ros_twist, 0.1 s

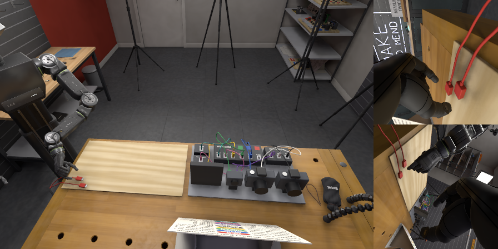R 562 -283 222, 85 30 -43, -36 93 -5, 25, tips 12 13 105, 13 66 105, 5 37 62, -8 34 55, -18 33 50. L 567 -49 57, 63 37 -68, -51 86 0, 25, tips 13 -13 104, 13 -65 106, 5 -36 62, -9 -34 56, -18 -33 50. Base. Camera 1418 -106 925, -50 54 -68, 76 65 -4

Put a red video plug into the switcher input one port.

right_twist: {linear: {x: 0.000, y: 0.000, z: 0.000}, angular: {x: 0.00, y: 0.00, z: 0.00}}
right_gripper: {position: 0.025}
right_thumb: {thumb_x: 0.000, thumb_y: 0.000, thumb_z: 0.000}
right_index: {index_x: 0.000, index_y: 0.000, index_z: 0.000}
right_middle: {middle_x: 0.000, middle_y: 0.000, middle_z: 0.000}
right_ring: {ring_x: 0.000, ring_y: 0.000, ring_z: 0.000}
right_little: {little_x: 0.000, little_y: 0.000, little_z: 0.000}
left_twist: {linear: {x: 0.006, y: 0.005, z: -0.019}, angular: {x: 0.00, y: 0.00, z: 0.00}}
left_gripper: {position: 0.024}
left_thumb: {thumb_x: -0.001, thumb_y: -0.023, thumb_z: 0.001}
left_index: {index_x: -0.005, index_y: 0.016, index_z: -0.004}
left_middle: {middle_x: 0.000, middle_y: 0.000, middle_z: 0.000}
left_ring: {ring_x: 0.000, ring_y: 0.000, ring_z: 0.000}
left_little: {little_x: 0.000, little_y: 0.000, little_z: 0.000}
cmd_vel: {linear: {x: 0.000, y: 0.000}, angular: {z: 0.00}}
